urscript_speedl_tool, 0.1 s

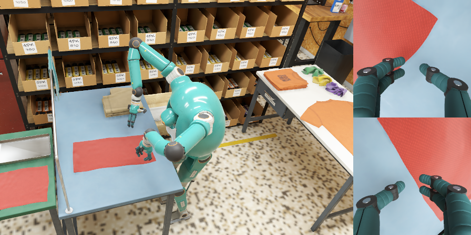R -165 1387 1510, -12 93 -34, -17 -35 -92, 24, tips 0 -21 145, 12 20 146, -12 20 146. L -68 1391 1234, -17 97 17, 75 24 -62, 25, tips 0 22 145, 12 -20 146, -12 -20 146. Base. Camera 2279, 6 65 76, 100 -10 0

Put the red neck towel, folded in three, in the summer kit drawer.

speedl(in_tool([-0.009, 0.010, -0.005, 0.45, -0.02, 0.44]), a=5) # right
rq_move(205) # right
set_thumb([0.000, 0.000, 0.000]) # right
set_index([0.000, 0.000, 0.000]) # right
set_middle([0.000, 0.000, 0.000]) # right
speedl(in_tool([-0.026, -0.024, -0.010, -0.22, -0.11, -0.37]), a=5) # left
rq_move(204) # left
set_thumb([0.000, 0.000, 0.000]) # left
set_index([0.000, 0.000, 0.000]) # left
set_middle([0.000, 0.000, 0.000]) # left
set_base([0.000, 0.000, 0.00])
